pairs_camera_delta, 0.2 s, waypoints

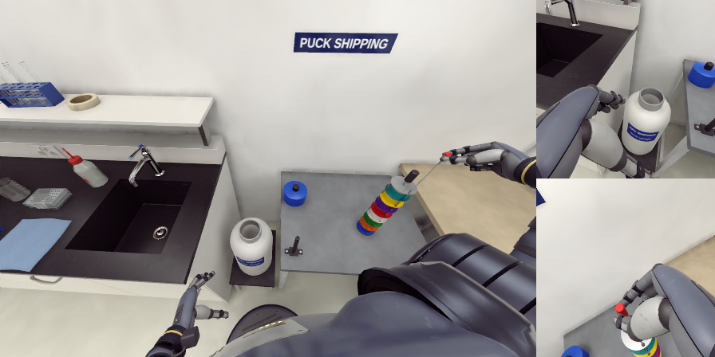R 496 -61 492, -57 -3 82, 71 -52 47, 2, tips 15 34 124, 16 58 126, 6 45 62, -10 43 56, -22 42 51. L -151 343 531, 55 25 80, 52 64 -56, 96, tips 15 12 123, 21 -106 124, 4 -106 125, -13 -107 122, -28 -104 102. Base. Head -21 49. Camera 1297, 0 -66 -75

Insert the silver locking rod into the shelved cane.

R: position x=+0 y=+27 z=+31 rotation rx=+0.0 ry=+0.0 rz=+0.1 grip=-2 thumb thumb_x=+2 thumb_y=+12 thumb_z=-4 index index_x=+1 index_y=-12 index_z=-4 middle middle_x=+0 middle_y=+0 middle_z=+0 ring ring_x=+0 ring_y=+0 ring_z=+0 little little_x=+0 little_y=+0 little_z=+0 | L: position x=+0 y=+0 z=+0 | base forward=+0 left=+0 turn_left=+0.0
